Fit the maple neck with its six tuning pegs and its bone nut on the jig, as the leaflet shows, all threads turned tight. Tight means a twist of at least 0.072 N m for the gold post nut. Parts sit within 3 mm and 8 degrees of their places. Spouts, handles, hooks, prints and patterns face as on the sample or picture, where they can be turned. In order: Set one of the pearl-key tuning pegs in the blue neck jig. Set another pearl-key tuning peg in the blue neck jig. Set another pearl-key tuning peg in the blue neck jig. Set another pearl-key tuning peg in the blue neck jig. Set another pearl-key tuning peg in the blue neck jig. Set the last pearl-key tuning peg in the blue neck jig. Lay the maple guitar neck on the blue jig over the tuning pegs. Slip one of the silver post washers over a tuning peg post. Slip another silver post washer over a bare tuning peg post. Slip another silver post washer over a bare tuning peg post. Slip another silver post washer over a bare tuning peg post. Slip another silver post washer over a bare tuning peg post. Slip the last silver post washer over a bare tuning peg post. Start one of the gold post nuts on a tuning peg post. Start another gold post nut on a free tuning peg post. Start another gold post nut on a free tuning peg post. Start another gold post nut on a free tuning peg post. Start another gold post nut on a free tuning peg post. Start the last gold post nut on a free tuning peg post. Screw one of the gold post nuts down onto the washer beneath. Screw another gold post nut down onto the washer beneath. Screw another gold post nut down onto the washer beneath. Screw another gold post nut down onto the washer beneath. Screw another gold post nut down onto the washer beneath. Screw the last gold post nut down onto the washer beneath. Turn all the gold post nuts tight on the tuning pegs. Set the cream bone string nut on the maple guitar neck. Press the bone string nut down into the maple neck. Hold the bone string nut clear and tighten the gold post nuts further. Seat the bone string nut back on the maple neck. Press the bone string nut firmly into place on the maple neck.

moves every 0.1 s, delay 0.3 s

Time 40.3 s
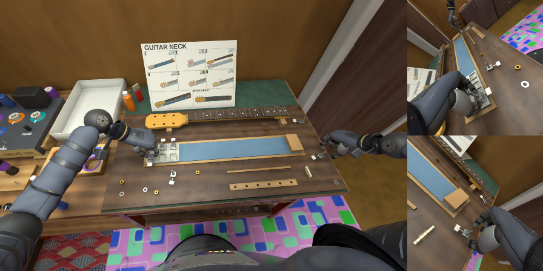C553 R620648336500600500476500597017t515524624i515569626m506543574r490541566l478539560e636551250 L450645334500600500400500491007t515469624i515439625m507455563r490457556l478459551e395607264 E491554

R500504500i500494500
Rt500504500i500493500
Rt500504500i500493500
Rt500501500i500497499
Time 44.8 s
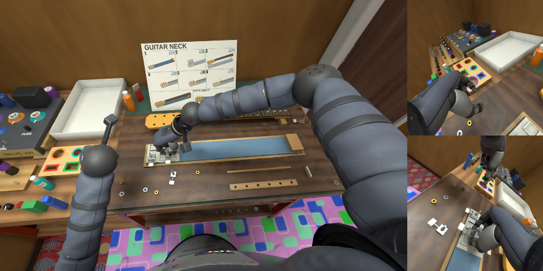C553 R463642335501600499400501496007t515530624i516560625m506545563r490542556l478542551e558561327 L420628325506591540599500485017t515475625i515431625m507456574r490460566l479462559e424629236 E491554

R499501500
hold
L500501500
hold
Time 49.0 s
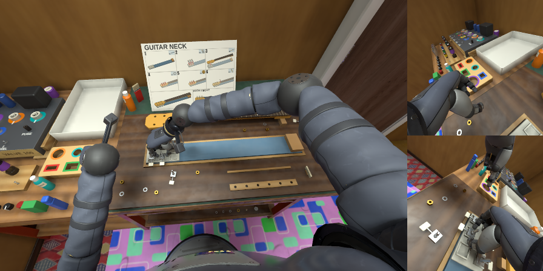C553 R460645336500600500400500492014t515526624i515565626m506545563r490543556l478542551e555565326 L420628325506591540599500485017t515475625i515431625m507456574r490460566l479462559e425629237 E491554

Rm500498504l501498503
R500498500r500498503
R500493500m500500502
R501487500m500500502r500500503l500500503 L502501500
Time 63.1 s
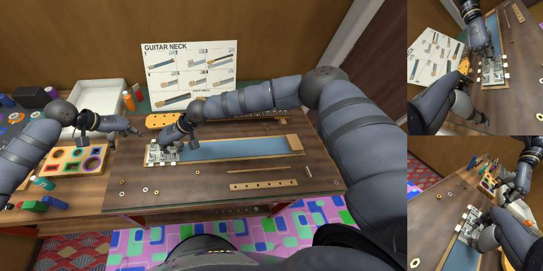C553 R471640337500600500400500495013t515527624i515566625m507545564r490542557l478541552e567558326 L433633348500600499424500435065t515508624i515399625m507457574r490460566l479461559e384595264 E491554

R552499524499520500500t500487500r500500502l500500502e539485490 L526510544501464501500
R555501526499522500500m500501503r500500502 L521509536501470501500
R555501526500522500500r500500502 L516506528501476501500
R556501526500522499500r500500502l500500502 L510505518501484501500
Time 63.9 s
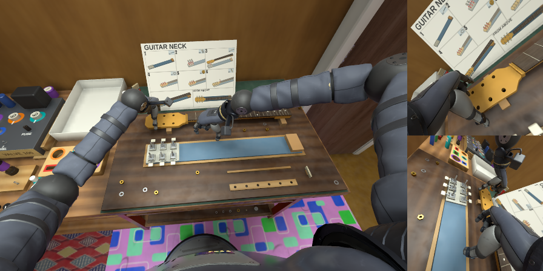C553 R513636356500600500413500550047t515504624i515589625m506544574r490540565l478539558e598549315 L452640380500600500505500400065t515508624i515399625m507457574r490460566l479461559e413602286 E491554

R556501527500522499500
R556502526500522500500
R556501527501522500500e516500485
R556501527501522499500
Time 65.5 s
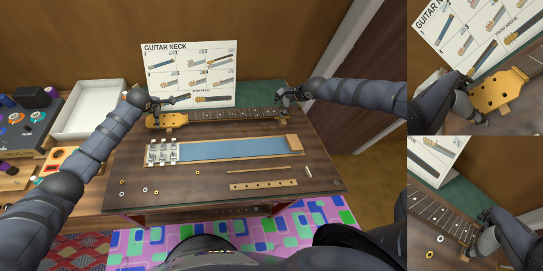C553 R586639389500600500493500600047t515504624i515589625m506544574r490540566l479539559e615553300 L452640381500600500506500400065t515508624i515399625m507457574r490460566l479461559e414602286 E491554

hold
R499507500 L500507500
R499513500 L499513500
R499515500 L499515499
R499513500t500504500i500496500 L500513500t500496500i500503500
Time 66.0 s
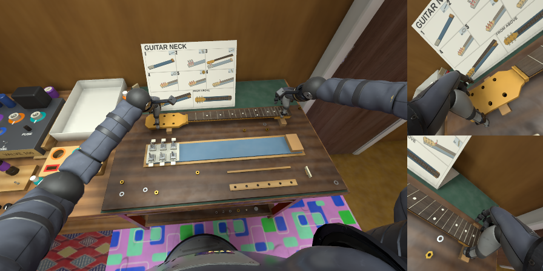C553 R586640390500600500493500600047t515504624i515589625m506544574r490540566l479539559e615553300 L452641381500600500506500400065t515508624i515399625m507457574r490460566l479461559e414602286 E491554

R500509500 L501508500i500504500
Rt500504500i500496500 L500504500t500496500i500504500
Rt500504500i500495500 Lt500496500i500504500
Ri500495500 Lt500496500i500505500
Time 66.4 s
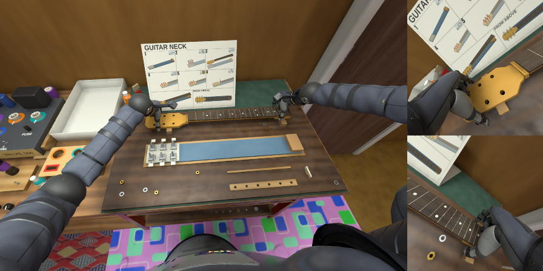C553 R586645389500600500493500600043t515507624i515586625m506544574r490540566l479539559e614556301 L452646381500600500506500400060t515504625i515403626m507457574r490460566l479461559e415603285 E491554

Rt500504500i500495500 Lt500496500
Rt500504500i500495500 Lt500496500i500504500
Ri500495500 Lt500496500i500504500
Rt500499500i500495500 Lt500496500i500505500
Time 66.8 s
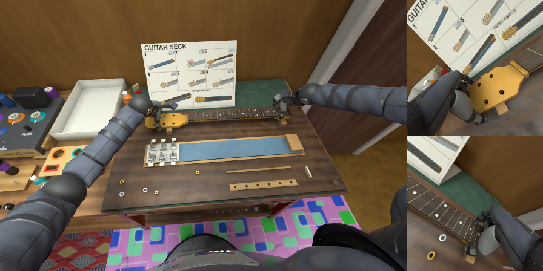C553 R586645390500600500493500600036t515511624i515580625m506544574r490540566l479539559e614556301 L452646381500600500506500400052t515500625i515408626m507457574r490460566l479461559e415604285 E491554

Rt500509499i501490499m500500499r500500499l500500499 Lt500484500i500516500m500500497r500500498l500499498
Rt501521497i502481496m500500497r500500497l500500497 Lt501473499i501527499r500500497l501500497
Rt502530494i503473493 Lt501470498i502529498m500500497r500500497l501499497
Rm500500497r500500497l501500497 Lt502468497i503531497m500500497r500500497l501499497
R500500499t502531493i504471492m500500497r500500497 L500500499m500500497r500500497
R500495499m500500497r500500497l501501498 L500495499m500500497r500500497l500500498
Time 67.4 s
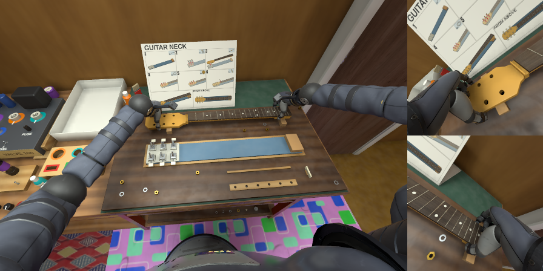C553 R586645390500600500493500600031t515513624i515576625m506544572r490540564l479539557e614556301 L452646381500600500506500400049t515497625i515411626m507457572r490460563l479461557e415604285 E491554

R500489497m500500497r500500497l500500498 L501489497t501469497m500500497r500500497l500500498
R500480492e510487490 L501480492
R501475484m500500497r500501497l500500498e514484486 L502475485i501531496m500500497r500499498l500499498
R501476476e519487478 L502477475
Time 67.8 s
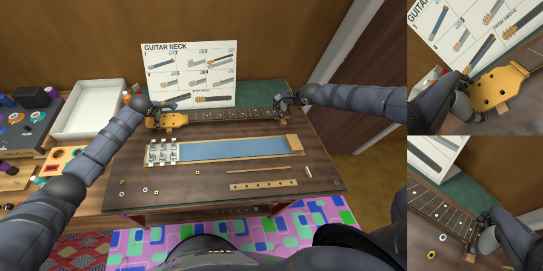C554 R586644389500600500493500600031t515514624i515576625m506544568r491540560l479540555e615555300 L452645380499600500506500400049t516497625i516411626m507456568r490460560l479460554e415603284 E491554

R502483467m500500497l500501498 L502484468
R503491463 L503492463m500499498r499499499l500499499e483506481
R503496461m500501498r499501499l500501499 L504496461
R503499460 L503500460
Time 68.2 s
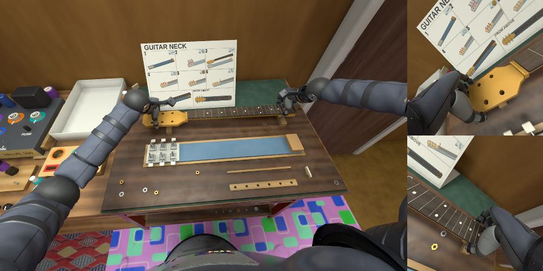C553 R587634381500600500493500600030t515514624i515576625m506544565r491540557l479540552e622549291 L452636372500600500506500400049t515497625i515411626m507456565r490459558l479459552e409604280 E491554

R503500459 L503501459m500499499r500499499
R503500459r500502499l500501500 L503500460
R503500462 L503500462
R502500471 L502501471
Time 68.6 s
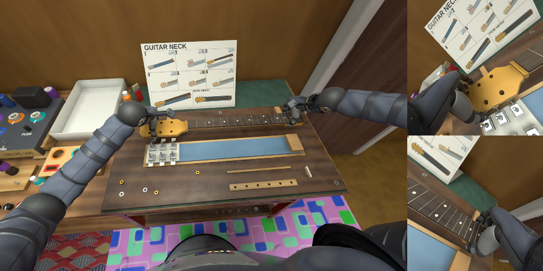C553 R588633363500600501494499600031t515514624i515576625m506545563r490541557l478541551e630550277 L454634354500600500506500400049t515497625i515411625m507455563r490458557l478458551e403608271 E491554

R501501481 L502501481
R500501491 L501501491
R500501498
hold
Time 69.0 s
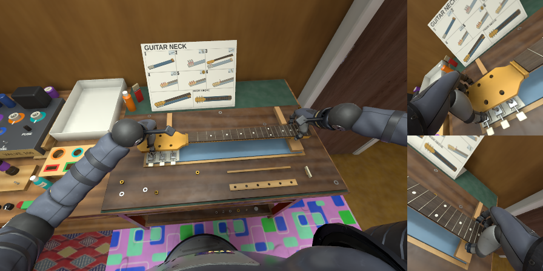C553 R588633351500600501493499600031t515514624i515576625m506545563r490543556l478542551e633551267 L454634342500600500506500400049t515497625i515411625m507455562r490458556l478458551e399610264 E491554

hold
hold
hold
hold
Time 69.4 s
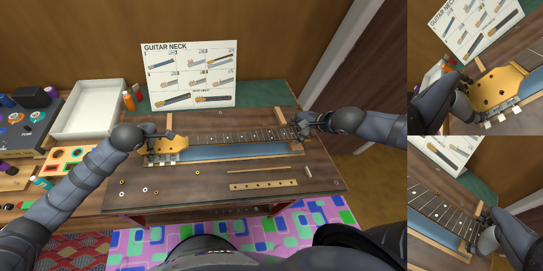C553 R589633349500600500493500600031t515514624i515576625m506545563r490543556l478542551e634551265 L455635340500600500506500400049t515497625i515411625m507455562r490458556l478458551e399610263 E491554

R499500499
hold
hold
hold
R499502499 L500502500
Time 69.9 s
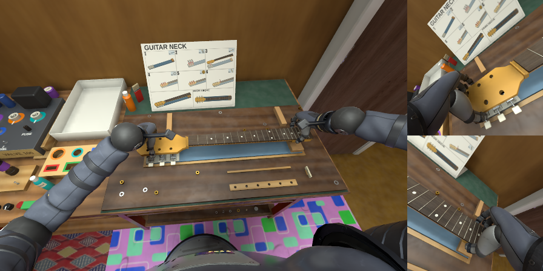C553 R589633349500600500493500600031t515514624i515576625m506545563r490543556l478542551e634551266 L455635341500600500506500400049t515497625i515411625m507455562r490458556l478458551e399610263 E491554

R500504500 L500504500
R500505500 L500505500
R499505500 L500506500
R499507499 L500509499
R500510499 L500511499
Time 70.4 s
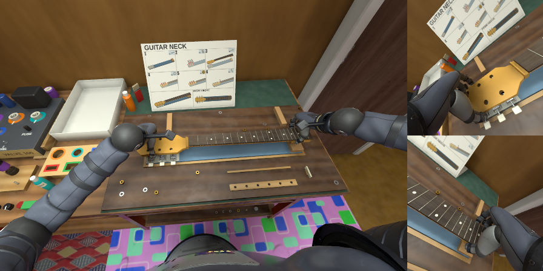C553 R589634349500600500493500600031t515514624i515576625m506545563r490543556l478542551e633551266 L455636341500600500506500400049t515497625i515411625m507455562r490458556l478458551e399611263 E491554

R500511499 L500511499e498501497
R500511500 L500510499e498500497
R499509500 L500508500e499501497
R499506499 L500507500e500501498
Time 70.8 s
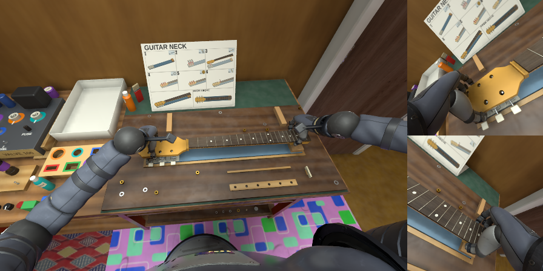C553 R589638349500600500493500600031t515514624i515576625m506545563r490543556l478542551e633551268 L455640341500600500506500400049t515497625i515411625m507455562r490458556l478458551e399611261 E491554

R500505499 L500506499
R500505499 L500505499
hold
L500501500
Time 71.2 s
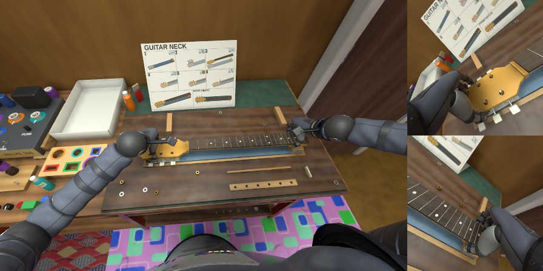C553 R589642349500600500493500600031t515514624i515576625m506545563r490543556l478542551e632552270 L455643341500600500506500400049t515497625i514411625m507455562r490458556l478458551e399612260 E491554

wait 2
R500502500t501516498i501485497 L500501499t501484500i501516500
Rt499500500i500499500 Lt500501500i500501500
Rt500499500i500501500 Lt500502500i500499500
Rt500497500i500502500 L500501500t500502500i500498500
Rt500497500i500503500 Lt500503500i500497500
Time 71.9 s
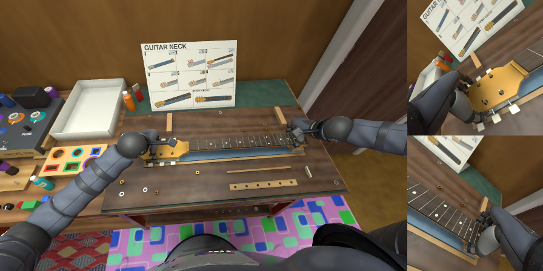C553 R589642350500600500493500600032t515514624i515577625m506545563r490543556l478542551e632552270 L455644341500600500506500400051t515498624i514410625m507455562r490458556l478458551e399612260 E491554

Rt500494500i500508500m500499503r500499502l500499501 Lt500507500i500492500m500501503r500501502l500501501
Rt500492500i500511500m500499507r500497503l500500503 Lt500507500i500491500m500501506r500501504l501503503
Rt500494500i500508500m500498507r500498506l500499504 Ll501502505
Rt500498500m500500506r500499504l501497504 Li501498500m500500506r500501506l500501503
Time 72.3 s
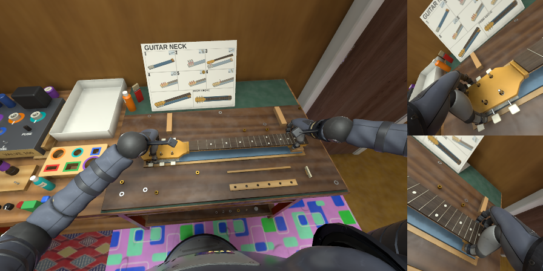C553 R589642349500600500493500600037t515510624i515580625m506545563r490543556l478542551e632552270 L455644341500600500506500400056t514502624i514407625m507455563r490458556l478458551e399612260 E491554

Rm500500505l501498505 Lt501500500m500500505l500500502
Rr500500502 Lm500501505r500501505l500500502
R500500500r500500502 Lr500500502
Rm500500501r500500502l500500502 Lr500500502l500500502
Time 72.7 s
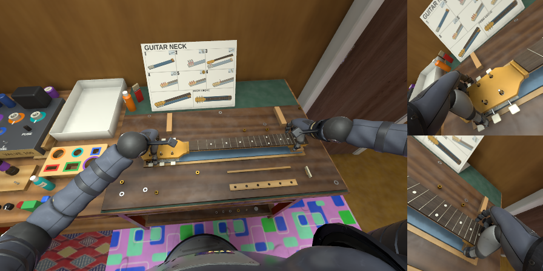C553 R589642349500600500493500600047t515504624i515589625m506543571r490540561l478539556e632552270 L455644341500600500506500400066t514508624i515398625m507456570r490460562l478461555e399612260 E491554

Rr500500502 L500500500
R499498499r500500502 L500497500l501500502
R499494499r500500502 L500493500
R500488500 L500486500
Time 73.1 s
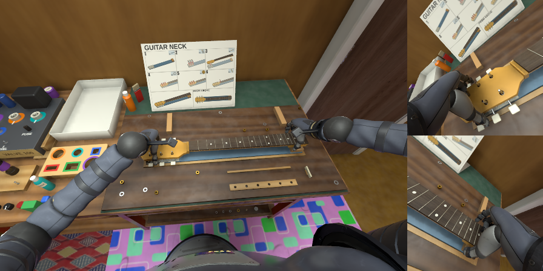C553 R589642350500600500493500600047t515504624i515589625m506543574r490540564l478539560e632552270 L455644341500600500506500400065t515508624i515398625m507457574r490460566l478461558e399612260 E491554

R500481500 L500478500
R500479500 L500476500
R500484500 L500481500
R500492500 L500490500
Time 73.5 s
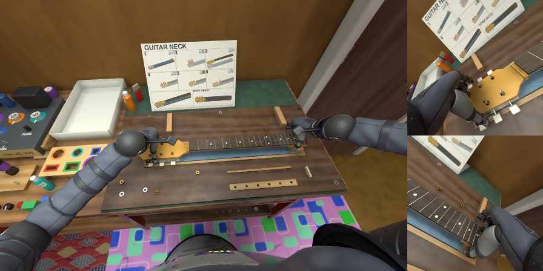C553 R589638349500600500493500600047t515504625i515589625m506543574r490540566l478539560e633551268 L455639341500600500506500400065t515508624i515398625m507457574r490460566l479461559e399611262 E491554

R500497500 L500497500
R500500500
hold
hold
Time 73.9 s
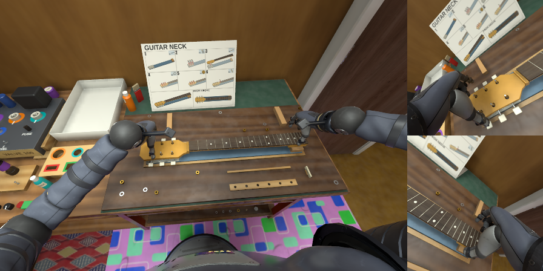C553 R589632349500600500493500600047t515504625i515589625m506543574r490540566l478539560e634551265 L455632341500600500506500400065t515508624i515398625m507457574r490460566l479461559e399610265 E491554

hold
Lt500501500i500499500
Lt500503499i500497499
Lt500504499i500496499
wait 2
Lt500501500
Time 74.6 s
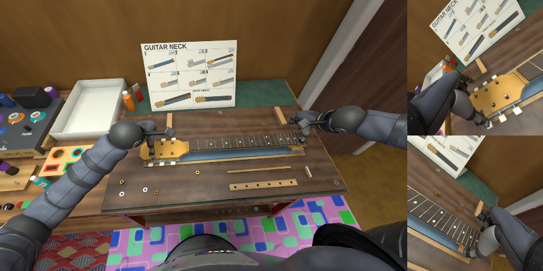C553 R589632349500600500493500600047t515504625i515589625m506543574r490540566l478539560e634551265 L455632341500600500506500400069t515510624i515396624m507457574r490460566l479461559e399610265 E491554

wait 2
Ri500501500
Rt500496500i500505500
Rt500490500i500511500
Rt501486499i501513499
Rt501488498i501510498
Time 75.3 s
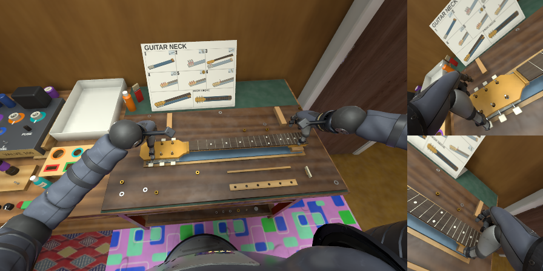C553 R589632349500600500493500600049t515504625i514591626m506543574r490540566l478539560e634551265 L455632341500600500506500400072t515512623i515395624m507457574r490460566l479461559e399610265 E491554

hold
Rt500497499
hold
hold
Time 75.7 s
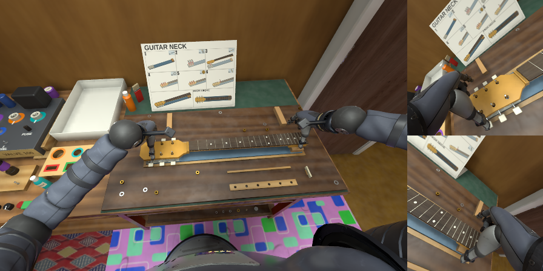C553 R589632349500600500493500600071t516488623i515605624m506543574r490540566l478539560e634551265 L455632341500600500506500400072t515512623i515395624m507457574r490460566l479461559e399610265 E491554

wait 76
R499501502500499500500t500513502i500493502 L499501497t500491502i500512502
R498502504500497500500t500517500i500489502 L498502495500502500500t500486502i500517500
R497503506500496501500t500516497i500488501 L498503494500503500500t500486501i500515496
R496503507500495500500t500511490i500489495 L498504493500503500500i500512488
R495503510500493500500t500512484i499490490 L498505489500504500500i501511484
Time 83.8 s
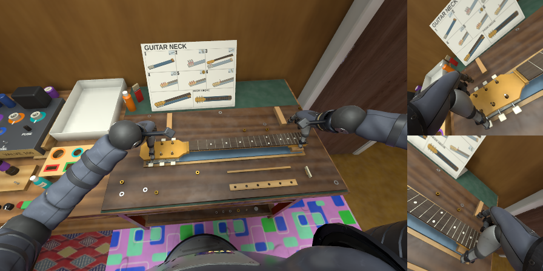C553 R588632350500600500491500600057t516499624i515599626m506543574r490540566l478539560e633551266 L454632340500600500505500400059t515506624i515406625m507457574r490460566l479461559e398610264 E491554

R494504513500490500500t500510487i500488483 L496506485500506500500t500499497i501510488
R492506515500488500500t501512492i501489487 L496507482500508499500t500494492i501510494
R491506516500487500500t501510497i502490493e493496521 L495508480500508499500t501489484i501509499
R490507519500486500500t501506499i502490498 L494509477500509500500t501490484i501505500
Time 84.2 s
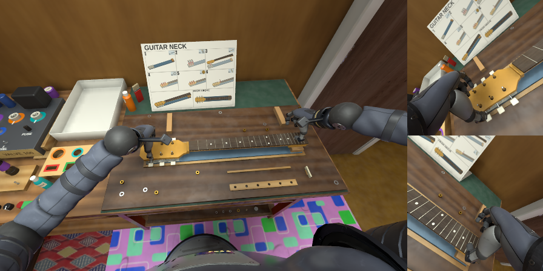C553 R586633355500600500481500598032t516515609i515582615m506543574r490540566l478539560e632551270 L453634335499600500499500400041t515496624i516423609m507457574r490460566l479461559e395609259 E491554

R489507523500484500500t500501500i501495500 L493510474500511500500t501491489i501504500
R489508524500483500500t500499500i501495500 L493511473500511500500t500491496
R489508524500482500500i500497500 L494510474500511500500t501491499i500501500
R489509523500482500500t500503500 L494511474499511500500t500498499i500504498m500500499r500500499
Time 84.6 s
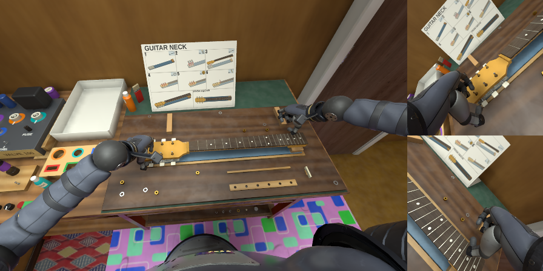C553 R582637363500600499460501592018t517524607i517570608m506543574r490540566l478539560e628550281 L451638326500600500484500401024t517483607i517431608m507457574r490460566l479461559e387607249 E491554

R488510523501483500500t500500499 L494511474499511500500t500501500i500501500m499500500
R490512520501485500500t500504499i500496499m500500499r500500499l500500499 L494511477500510500500t500498500
R492513516501488500500t500502500i500500499m500501500r499500500 L495512480500508499500m500500501
R493515512500490500500t500503500i500497499r500500499 L496512483500507499500t500499500i500501500
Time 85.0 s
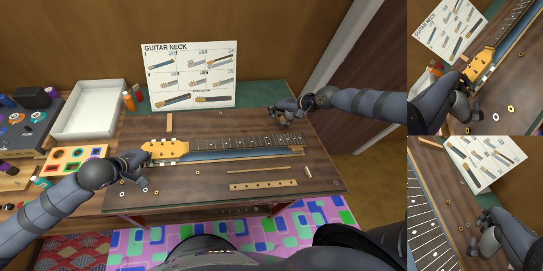C553 R577641374500600500436500577015t517524606i517567608m506543574r490540566l478539560e621554292 L448642313499600500467500406017t517477606i518434607m506457573r490460566l479461559e379600239 E491554

R494516509500492500500t501501500i500502500m500500501r500500501l501500500 L497512486500506500500t500498500i499499500
R497514506500495500500i500501501 L498510490500504500500
R499511504501497500500 L498509494500502500500i500499500
R499509502 L499508497500502500500
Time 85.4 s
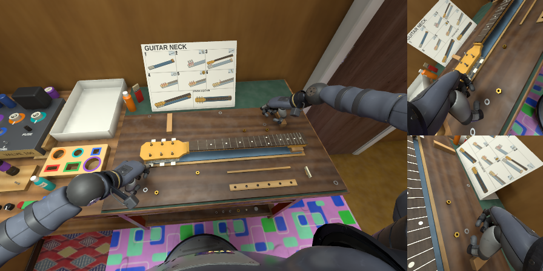C553 R574646379500600499427500568012t517527606i518565607m506544574r490540566l478539559e616561299 L446646307500600500458500409014t517475606i517434608m506457574r490460566l479461559e374595233 E491554

R500508501 L499507497
L500505498
R500502500
hold
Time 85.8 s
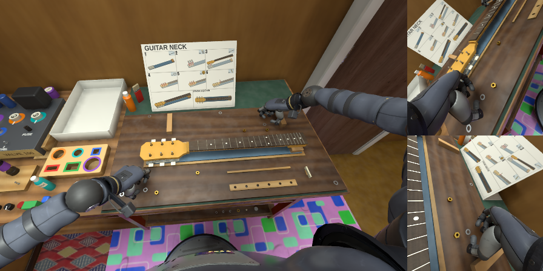C553 R574650380500600500425500566013t518527606i518567608m506543574r490540566l479539559e614564300 L445650305500600500456500410013t517473606i517433608m506457574r490460566l479461559e373594231 E491554

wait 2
R499505500 L501504501
R498509500 L502508501
R496513500 L503513501
R496514501 L502515502
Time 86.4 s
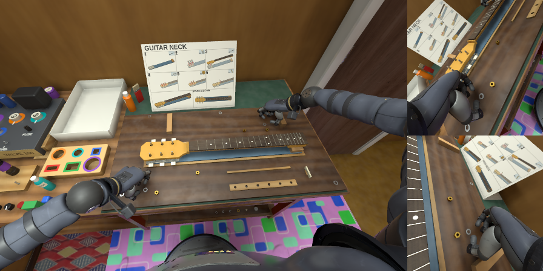C553 R574650380500600500425500566013t518527606i518567608m506543574r490540566l479539559e613565300 L445650305500600500456500410013t517473606i517433608m506457574r490460566l479461559e374595231 E491554

R498513500 L501513501e502505503
R499509500t499504500i500496500 L501510500t500496500i500504500
R500505500t500505500i501495500 Lt501495500i501505500
R500503500i501495500 L500503500i501505500
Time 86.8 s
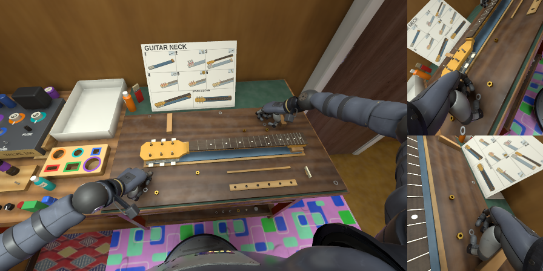C553 R573655380500600500425500566013t518527606i518567608m506543574r490540566l479539559e611568301 L447655305500600500456500410013t517473606i517433608m506457574r490460566l479461559e375597231 E491554

Ri500495500 Li500505500
Rt500501500i500495500 L500502499t500499500i500505500
Rt500502500i501495500 Lt500498500
Rt500503500i501495500 Lt500497500i501505500
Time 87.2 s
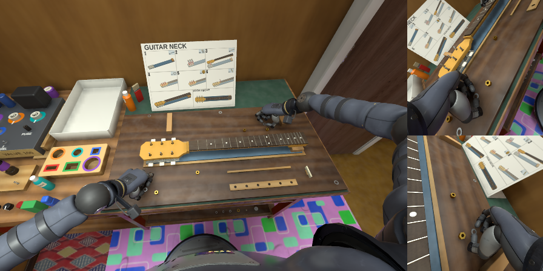C553 R572656381500600500425500566006t518532606i518562608m506543574r490540566l479539559e611568301 L447656306500600501456501410006t518468606i518438608m506457574r490460566l479461559e375597231 E491554

Rt500499500i500499500 Lt500497500i501505500
Rt500502498i500497498m500500498r500500498l500500499 Lt500501499i500501499
Rt500503498m500500497r500500497l500500497 Lt500498498i500503498m500500498r500500499l500500499
Ri501496498m500500497r500500497 Lt500497498m500500497r500500497l500500497
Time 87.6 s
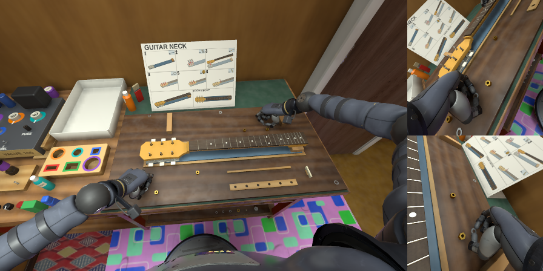C553 R572656381500600500425500566003t518533607i519558609m506543574r490540566l479539559e611568301 L447656306500600501456501410003t518467607i518441608m506457574r490460566l479461559e375597231 E491554

Rm500500497r500500497l501500497 Lt500496498m500500497
Rm500500497r500500497 Li501504498m500500497r500500497l501500497
Rm500500497r500500497l500501498 Lm500500497r500500497
Rm500500497r500500497l500500498 Lm500500497l500499498
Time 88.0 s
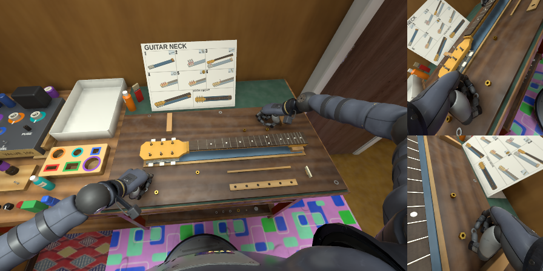C553 R573656381500600500425500566003t518533606i519558608m506543571r490540563l479539557e611568301 L447656306500600501456501410003t518467606i518441608m506457572r490460564l479461557e375597231 E491554

Lm500500497r500500497l500499498
Rt500503498m500500497r500501498l500501498
R500501500 Lm500500497r500499498l500499498
R500498500 L500499500
